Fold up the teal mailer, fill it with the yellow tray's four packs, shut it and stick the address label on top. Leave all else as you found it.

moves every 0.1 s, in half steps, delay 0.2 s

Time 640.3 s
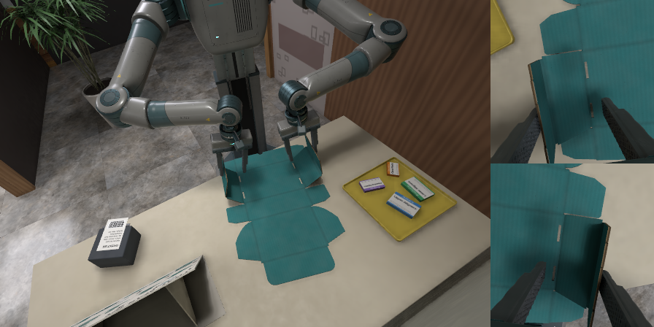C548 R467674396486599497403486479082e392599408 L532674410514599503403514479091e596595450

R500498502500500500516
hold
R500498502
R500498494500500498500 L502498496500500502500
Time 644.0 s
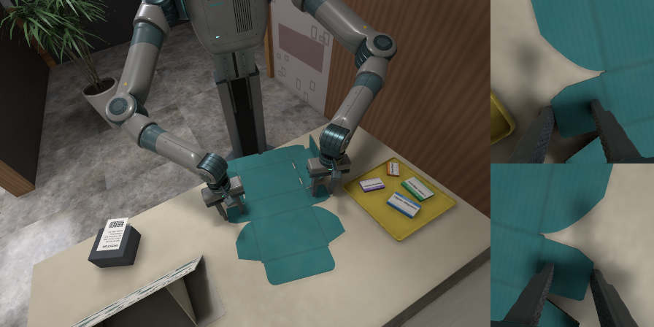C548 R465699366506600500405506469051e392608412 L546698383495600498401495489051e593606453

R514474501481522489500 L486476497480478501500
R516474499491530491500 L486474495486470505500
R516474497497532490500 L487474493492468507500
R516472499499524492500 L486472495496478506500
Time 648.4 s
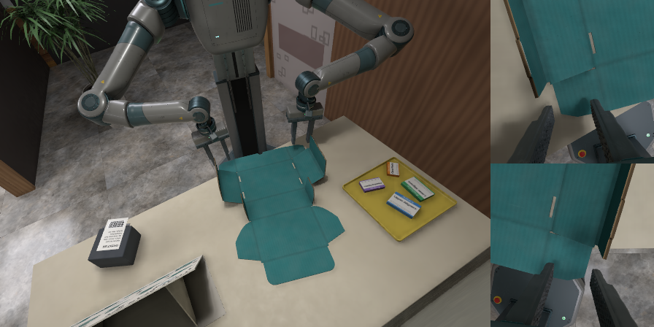C548 R451689424507600502405508470050e362609425 L535688441493600500401493490051e615606477

hold
R498526500 L498528500
R498552500 L498554500
R498562500 L498564502
R500548500 L498550502
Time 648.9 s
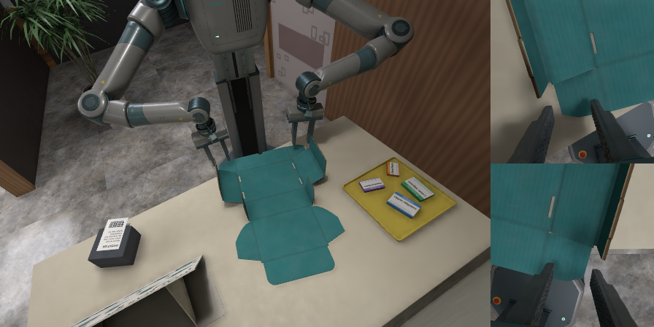C548 R451691424507600502405507470050e363610426 L535690441493600500401493490051e614608477

R502526502 L496528502
R506510504 L494514500
R508502503 L490504499
R510500503 L488504499
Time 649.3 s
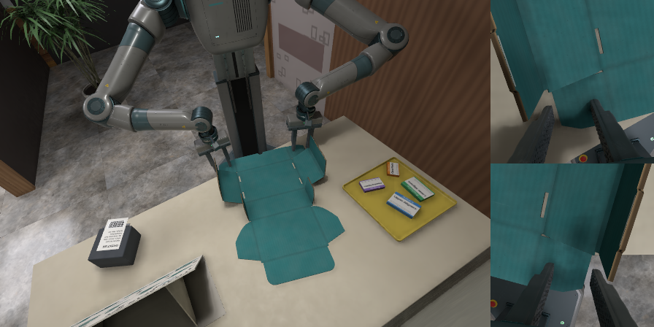C548 R451698424507600502405507470050e364613427 L534698441493600500401493490051e613611478

R510500503 L486502499
R508498503 L484500499498500504500
R504494502496500500500 L486496499494500504500
R502490502492498499500 L488492499490500503500
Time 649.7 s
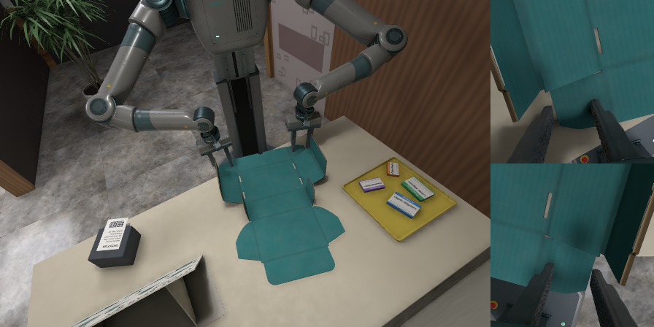C548 R453699424507600502405507470050e365614427 L534699441495600500401495490051e612612477

R504486504482498495500 L488486501482502499500
R506482504473500492500 L490482501474500498500
R510478505475510490500 L488478501474490500500
R514476501481522489500 L488476497478478502500
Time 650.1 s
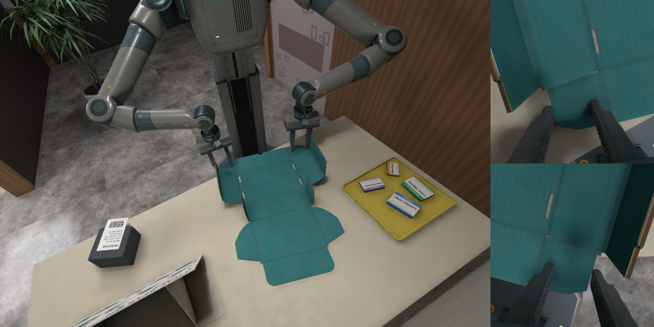C548 R452698424507600496405505469051e364615428 L533698441496600494401495490051e612613478

R514474499489530491500 L487474493486470505500e501510508
R514474497495532492500 L487474491492468507500e498506500
R516472499500524494500 L485470491496478506500
R518468501e509492487 L481466493
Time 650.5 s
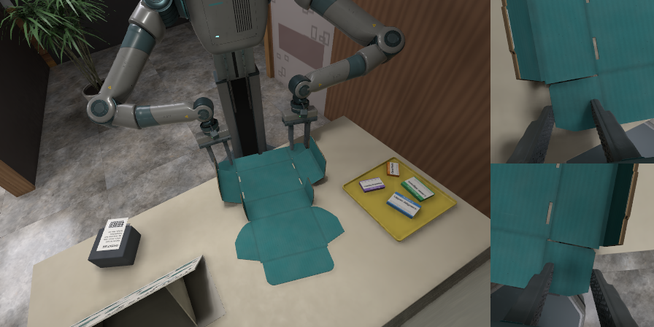C548 R453695424509598485403506478051e363617430 L533695440498598483402495480051e612615481

R525464506500502496500 L476462496498498504500
R531462508500496496500 L470462496498502504500
R537464511504494498500 L462464495502504504500
R545466513508494499500 L451466493506506504500
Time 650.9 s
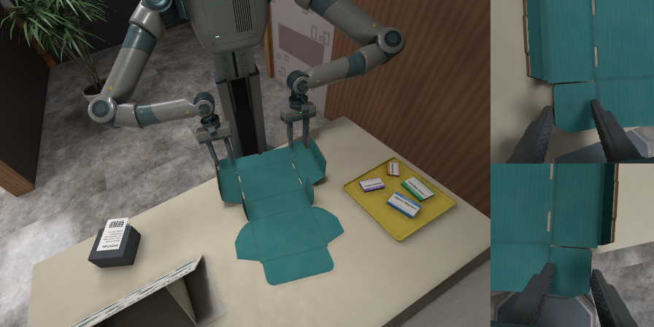C548 R455689423509598484401507488051e366616428 L531689439499598481404493471051e611614478

R555470514508492497500 L443472490506508504500
R563478518504490496500 L435478489502510506500
R572492521503486490500 L427492489499512512500e466510466
R574504523503486484500 L423502489495514516500
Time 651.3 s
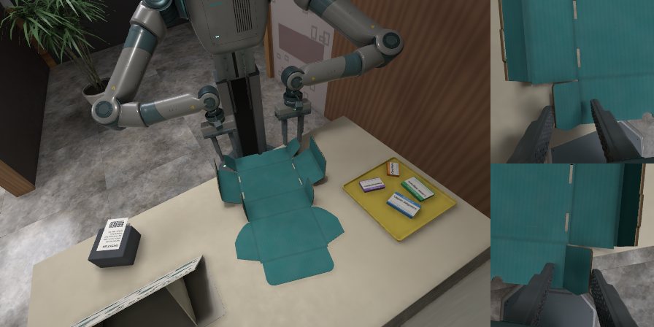C548 R463684425510599487402508484051e373616423 L523684438497599484404493474051e606614471

R570516519504488478500 L427514489494512523500
R563522518504492474500e497522516 L433522491494508526500
R551532514506494470500e480522525 L447532492494506530500
R541538511506496470500 L458538495494504530500
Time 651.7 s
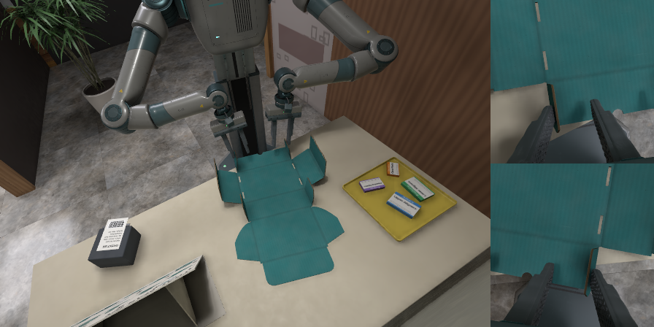C548 R473684428518598490404515478050e378619423 L512684436488598483403485481051e602616468

R529542508506498474500 L472542496494504526500
R521540507504498478500 L478540498494502523500
R512530505 L488530499
R502510502 L496512500496500506500
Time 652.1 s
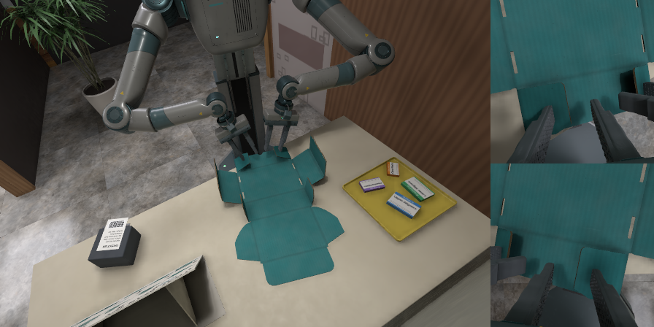C548 R482691430535594494408532476050e373624429 L504691434470594481407467485051e604622476

R480466497500500506500 L510482503491498491500
R457428489503502516500 L523462506484496479500
R440396476504502526500e498422446 L535454510478496469500
R433392465506502532500 L545460511476494468500e491496487
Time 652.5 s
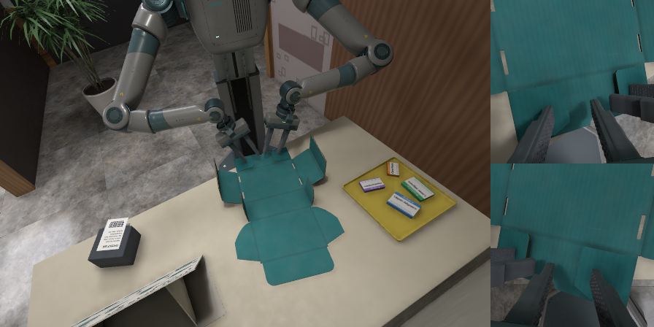C548 R481691430537593495409535476050e371622429 L504692434469592478407466486050e604623477

R445410438510502533500 L551472510474492468500e491502493
R466434412514500531500 L553482510474490468500
R490462388516500525500 L551496508474490470500
R505480377516500521500 L546508505472488470500
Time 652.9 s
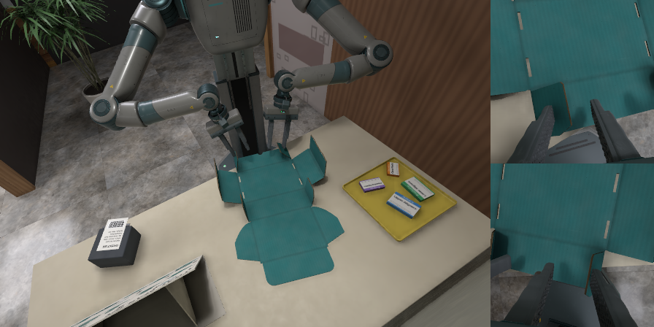C548 R472677424524597498405522478050e372611421 L510686436485593466403479487051e603623476

R513492375515500517500 L544518501472488470500
R517496372515498515500 L540520501472488472500
R517498372515498515500 L530514502480492479500
R517498372515498515500
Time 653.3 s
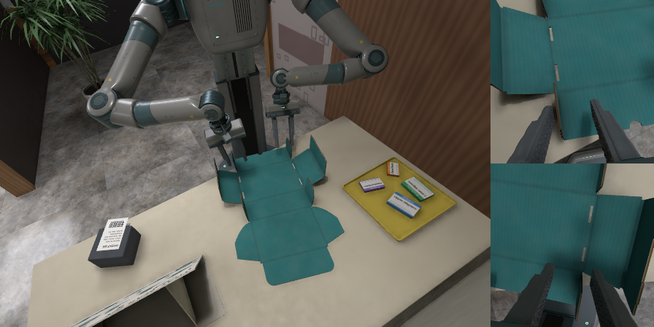C548 R472672402509599508403511480050e384602412 L519688436505586449402495482051e599629479

R517498372513500515500 L504500502496498496500
R517502376513500515500
R516518391513500513500e629480479
R514538409513500511500e634490489 L500498502
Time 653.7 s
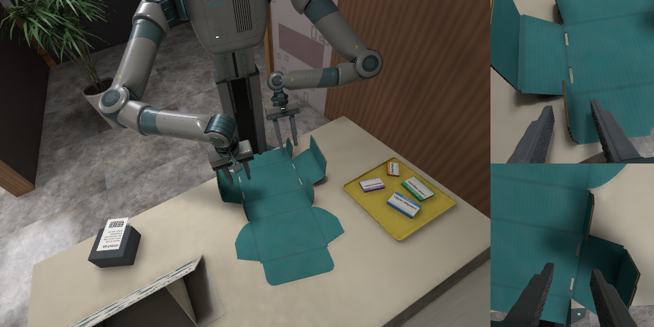C548 R474672383502598517402506479050e396599407 L522689436512582444402500479051e598631480

R507564435511500509500
R503590462511500507500
R499586484508498505500
R498558496
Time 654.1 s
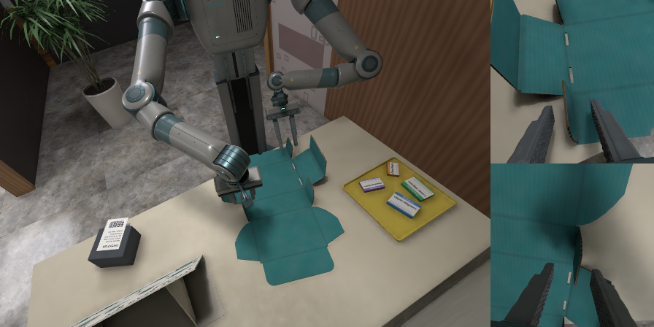C548 R477677366496596527402501480050e417597405 L522689436512582444402500479051e598631480

R496524500
hold
hold
hold
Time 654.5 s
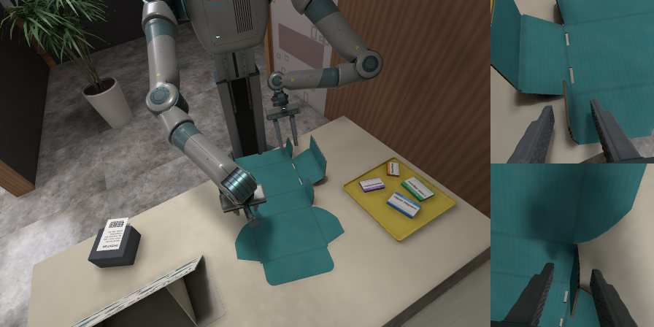C548 R477688364494595531402500479050e429601407 L522689436512582444402500479051e598631480

hold
hold
hold
R498498504
hold
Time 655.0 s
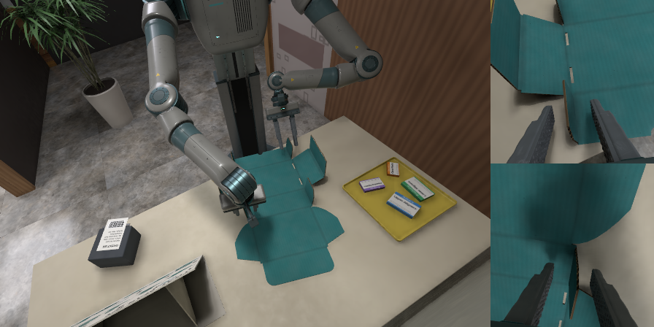C548 R477689364493595530402500479050e429601407 L522689436512582444402500479051e598631480

hold
R498498504500500500460 L498498502500500500460
R498498504500500500460 L498498502500500500460
R498498504500500500461 L498498502500500500460
L498498502500500500489
hold
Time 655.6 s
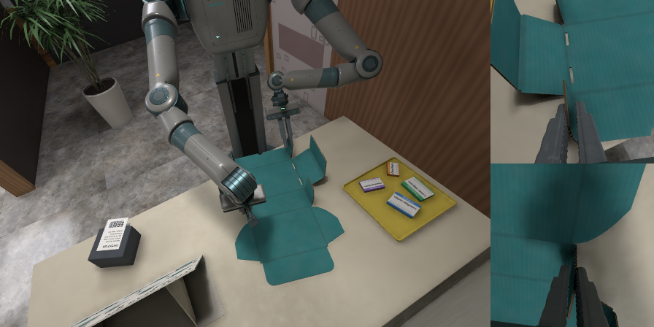C548 R477689364493595530402500479002e429602407 L522689436512582444402500479002e598631480

R498494504492500499500 L500498498506500502500
R497490508482500495500 L502494496516500503500
R495486512472500494500 L501490492526500504500e510464469
R493484517465500492500 L503490488536500505500e511456461
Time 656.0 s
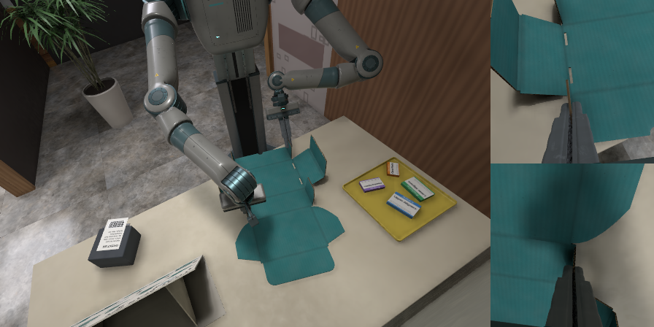C548 R477688364494596528402500479002e428602407 L522689436511583445402500480002e598631480

R493482519459500491500 L503488486543498507500e511450457
R494482523455500489500 L503488484547498509500e511450459
R492482525451498489500 L505490482547498511500e507452461
R492484527451498489500 L505490480549498511500
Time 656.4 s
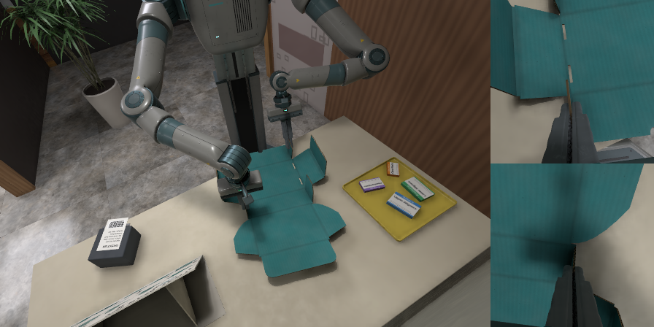C548 R477685367498600504402499480002e406602407 L523687433507594467402501480002e600622472

R492486527451498489500 L505492480549498511500
R492488529453498489500e437512518 L505494480549498509500
R492490529453498489500 L505494480547498509500
R492492531453498489500 L505496480547498509500
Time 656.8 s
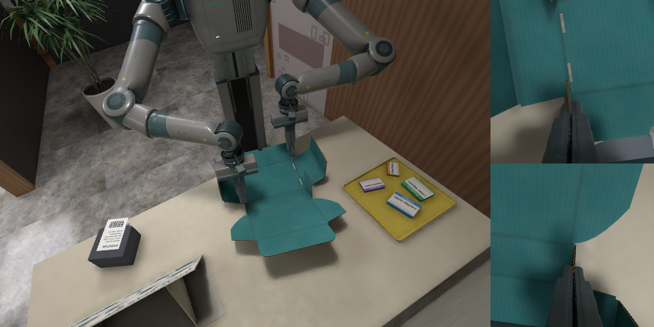C548 R476683371503598479402499480002e394602409 L523686430502600492402500480002e601617468

R494494530453498491500 L504498478547498509500
R494496530451498491500 L502500478549498509500
R494498530451498491500 L504502478547498509500
R494500530453498491500e480552535 L504504478547498509500
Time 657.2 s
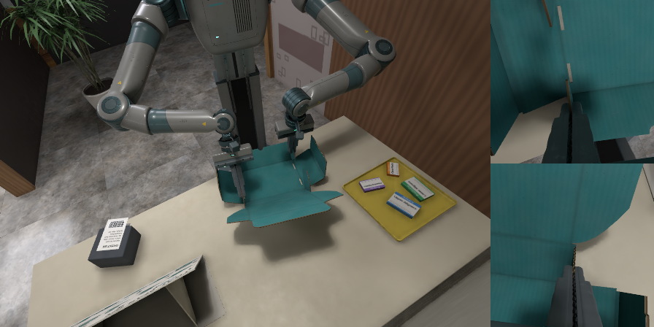C548 R475682376509587452402499480002e386607413 L524685427496598521402500480002e597614462

R494502530453498491500e486552535 L505504480545498509500
R496502522470498494500 L503504486530498506500
R499500508492498499500 L502502496508498499500
R502498496514498503500 L500498504490498497500
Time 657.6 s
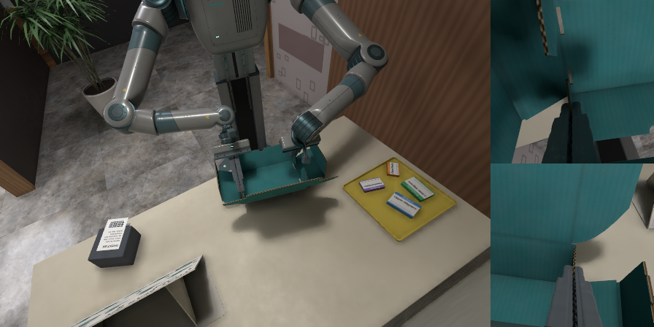C548 R474682380513570430402499481002e382616419 L525686423490588547402500480002e589614454

R505498490525500506500 L499498508480500495500
R505498490525500506500 L499498510480498495500
R505500490525498506500 L499498510479500493500
R505500490524498504500 L499498510480500495500
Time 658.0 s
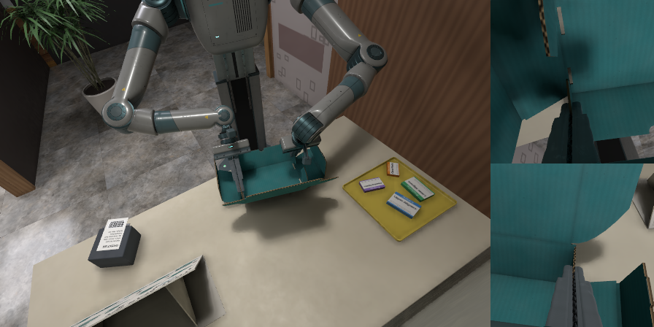C548 R474681379512576436402499480002e382614418 L524686424491590543402500480002e589613455

R505500490524498504500 L499498510480500495500
R505502490525498506500e517468479 L499498510480498495500
R505502490525500506500 L497498510480498495500
R505502490526498506500 L499498510480498495500
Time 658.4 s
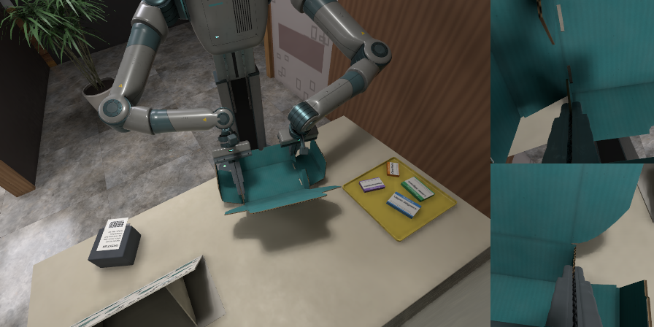C548 R474681377511583446402500480002e383610416 L524685425494594533402500480002e592613457

R505502490526498506500 L497498508480500495500
R505504490526498504500 L497500508480498495500
R505504490524498504500 L497500508480498495500
R505504490524498504500 L497500510480498495500
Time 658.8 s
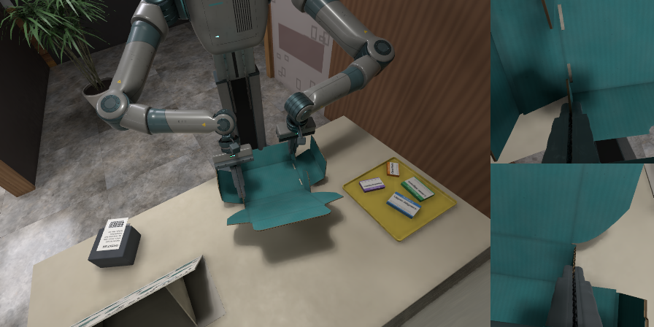C548 R475682374508592461402500480002e387605412 L524685427496598521402500480002e596613461

R505506490525498506500 L497500510480498495500
R505506492525500506500 L497500508480498495500e511500509
R505506492525500506500 L499500508480500495500
R505508492524498504500 L499500508480500495500
